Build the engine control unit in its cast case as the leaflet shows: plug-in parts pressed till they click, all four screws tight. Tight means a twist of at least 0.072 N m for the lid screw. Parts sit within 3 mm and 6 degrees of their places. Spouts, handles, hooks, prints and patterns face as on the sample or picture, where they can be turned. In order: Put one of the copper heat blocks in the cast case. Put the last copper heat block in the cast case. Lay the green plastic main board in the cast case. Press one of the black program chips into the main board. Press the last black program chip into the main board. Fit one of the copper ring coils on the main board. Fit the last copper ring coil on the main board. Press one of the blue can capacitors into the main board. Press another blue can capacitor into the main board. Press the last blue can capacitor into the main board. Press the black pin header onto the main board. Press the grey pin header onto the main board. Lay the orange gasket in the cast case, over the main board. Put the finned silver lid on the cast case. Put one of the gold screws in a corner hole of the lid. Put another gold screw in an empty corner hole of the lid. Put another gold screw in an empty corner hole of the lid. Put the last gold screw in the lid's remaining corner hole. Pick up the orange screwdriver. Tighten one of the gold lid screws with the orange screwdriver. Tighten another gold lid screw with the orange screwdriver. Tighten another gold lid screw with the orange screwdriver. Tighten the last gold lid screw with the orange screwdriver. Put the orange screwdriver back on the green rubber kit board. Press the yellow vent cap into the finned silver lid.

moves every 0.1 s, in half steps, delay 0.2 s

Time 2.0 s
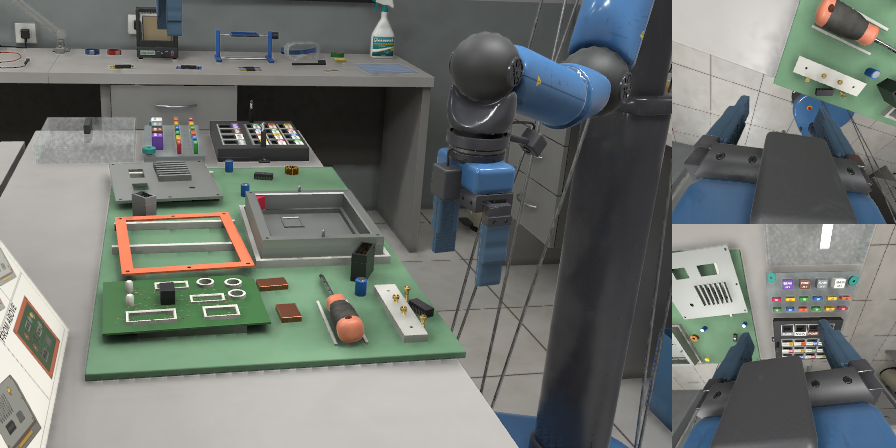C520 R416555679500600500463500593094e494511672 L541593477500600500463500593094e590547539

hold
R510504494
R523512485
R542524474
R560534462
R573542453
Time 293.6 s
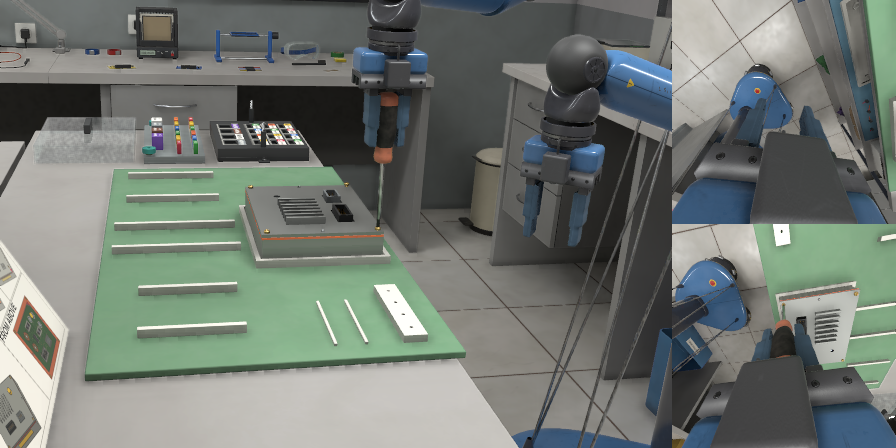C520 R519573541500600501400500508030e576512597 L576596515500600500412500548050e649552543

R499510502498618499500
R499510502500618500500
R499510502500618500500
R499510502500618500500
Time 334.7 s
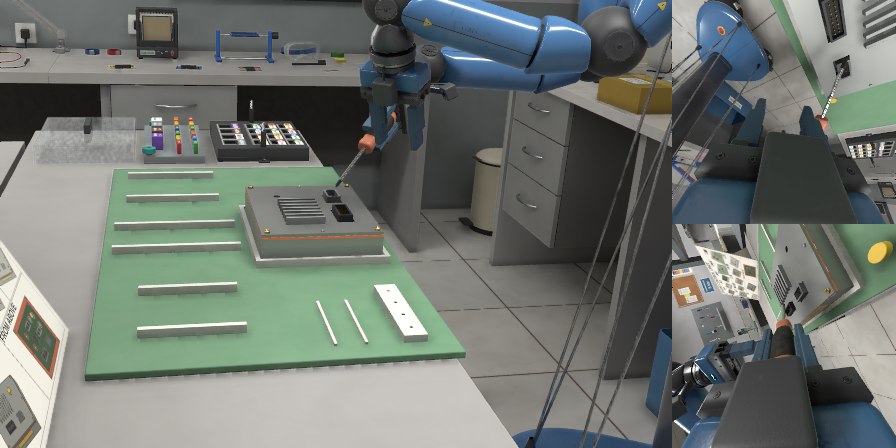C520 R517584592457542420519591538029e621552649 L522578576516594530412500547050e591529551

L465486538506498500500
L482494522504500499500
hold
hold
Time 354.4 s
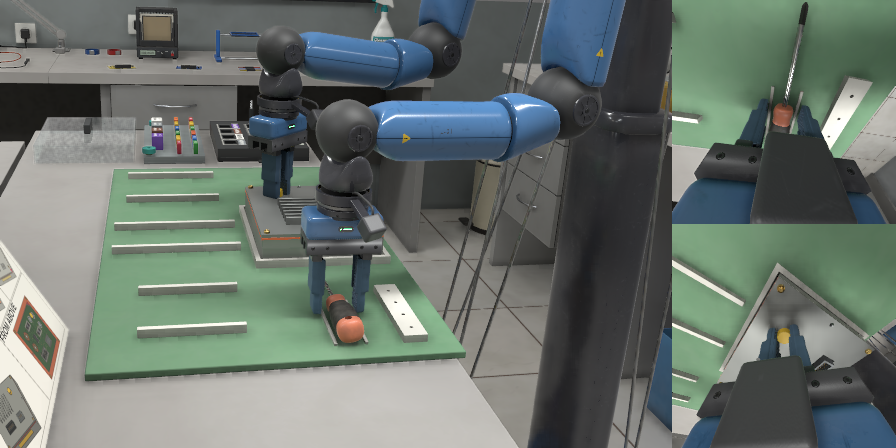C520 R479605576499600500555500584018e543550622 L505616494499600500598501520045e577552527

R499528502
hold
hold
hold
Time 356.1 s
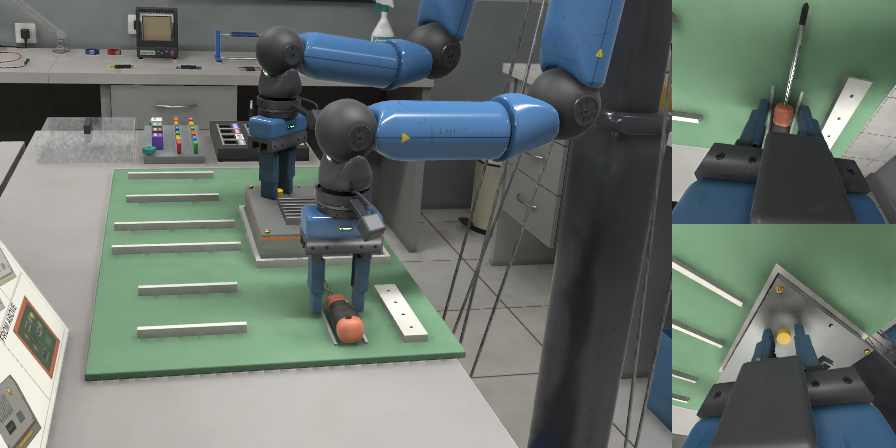C520 R479603576500600500554500584030e543550623 L504614494500600500598500520045e577552527

R488472559500500500540 L499434502
R484488583500500500540 L499436502500500500540
R482494590500500500540 L500450500500500500540
R480496590500500500526 L500466500501500498540
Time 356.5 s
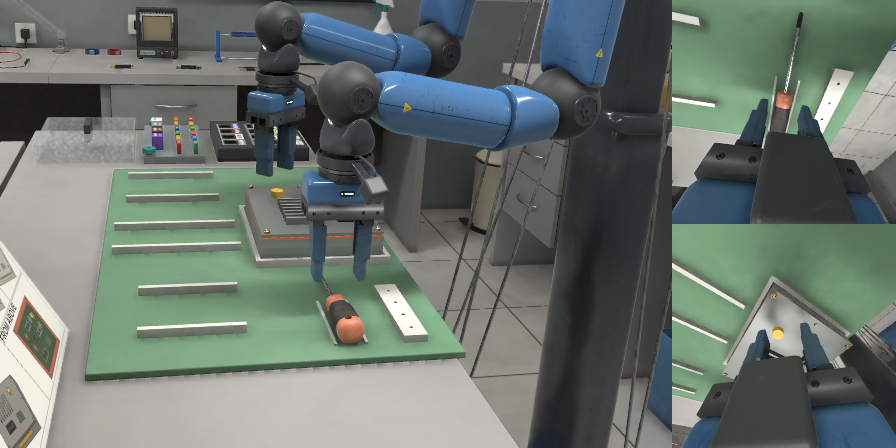C520 R477596585500600500554500584060e545551626 L504601494499600500598501521045e577552527

R481498586 L500482500501500498540
R483498578 L500494500500500500540
R488498561 L500500500500500500533
R491498541
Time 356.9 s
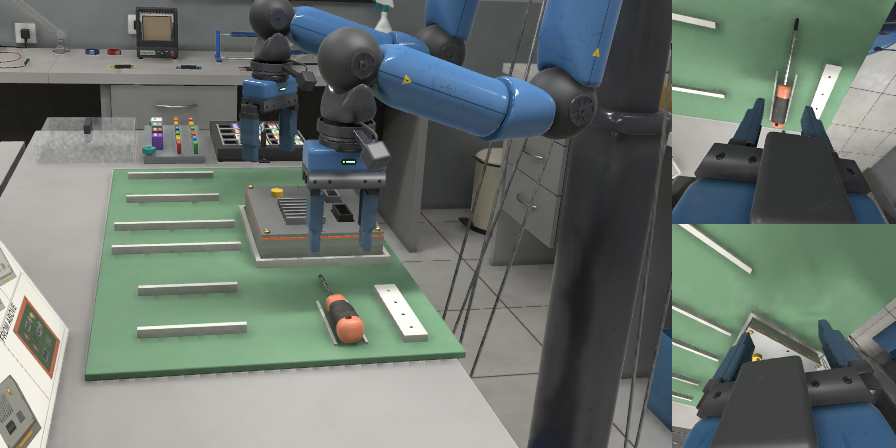C520 R473595605500600499554501584093e547551631 L504595494500600500598500521069e576552526

R495500519
R498500506
hold
hold
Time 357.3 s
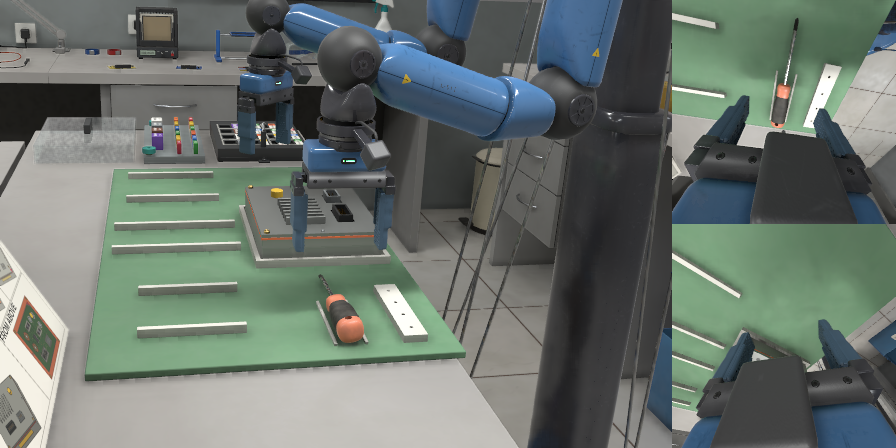C520 R471595612500600499554500584093e547551632 L504595494500600500598500521094e576552526

hold
hold
hold
hold
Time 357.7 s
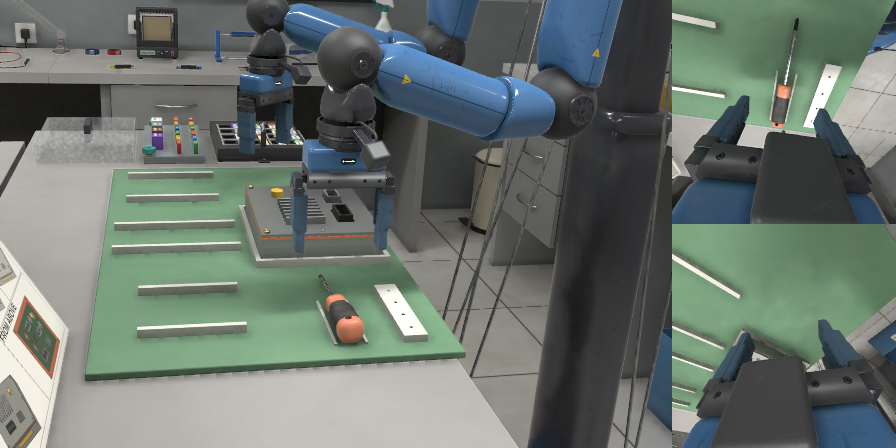C520 R471595612500600500554500584093e547551631 L504595494500600500598500521094e576552526

hold
hold
hold
hold
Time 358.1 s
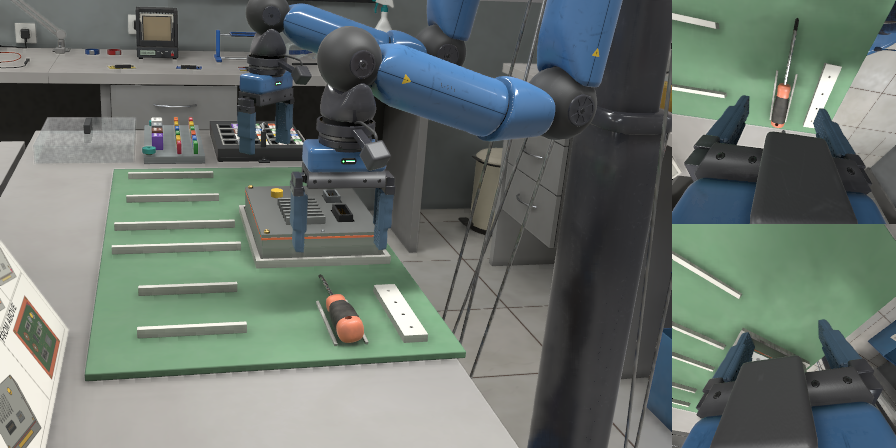C520 R471595612500600500554500584093e547551631 L504595494500600500598500521094e576552526

hold
hold
hold
hold
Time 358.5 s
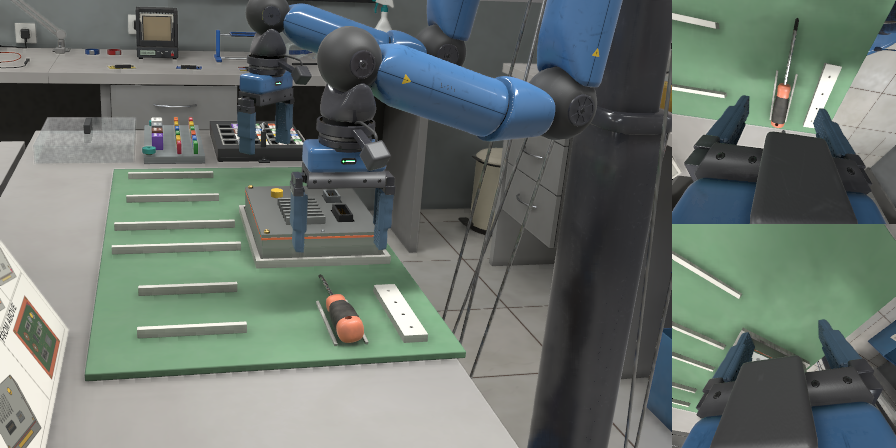C520 R471595612500600500554500584093e547551631 L504595494500600500598500521094e576552526

done
